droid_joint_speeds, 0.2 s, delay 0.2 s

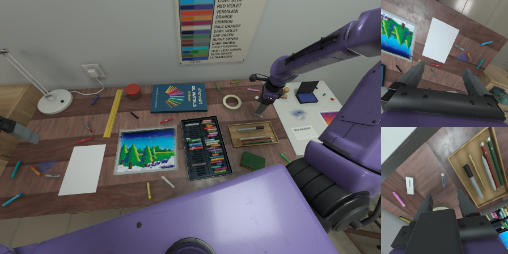R joints 149 31 -20 107 -13 -41 122, 425 -465 81, 0 1 -100, -81 58 1, 62. L joints 157 -13 -39 112 48 -71 -30, 412 419 257, 0 0 -100, 0 100 0, 94. Torso joints 688. Base. Head -17 61. Camera 113 -20 636, 47 -14 -87, -29 -96 0

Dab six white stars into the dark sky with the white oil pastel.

[-0.01, 0.01, 0.01, -0.01, 0.00, 0.00, 0.00, 0.34, 0.00, 0.00, 0.00, 0.00, 0.00, 0.00, 0.00, 0.00, 0.000, 0.000, 0.000, 0.00, 0.00, 0.00]
